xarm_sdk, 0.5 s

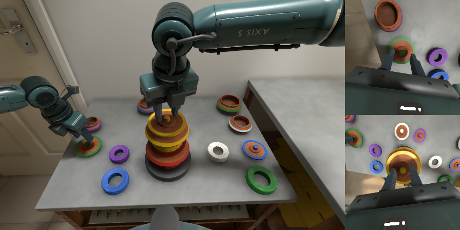R 431 0 211, 19 8 -98, 39 -92 0, 34. L 496 281 63, 19 -8 -98, -38 -92 0, 42. Base. Camera 113 -3 492, 74 -3 -67, -4 -100 0
right.set_servo_cartesian([430.7, 0.3, 211.4, 179.8, -12.0, 22.8])
right.set_gripper_position(263)
left.set_servo_cartesian([495.5, 281.0, 62.8, -179.9, -12.0, -22.5])
left.set_gripper_position(327)
base.move(0.0, 0.0, 0.0)

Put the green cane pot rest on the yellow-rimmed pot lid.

right.set_servo_cartesian([407.6, -68.7, 231.3, 179.5, -7.3, 24.1])
right.set_gripper_position(715)
left.set_servo_cartesian([495.4, 281.1, 62.9, -179.9, -12.0, -22.5])
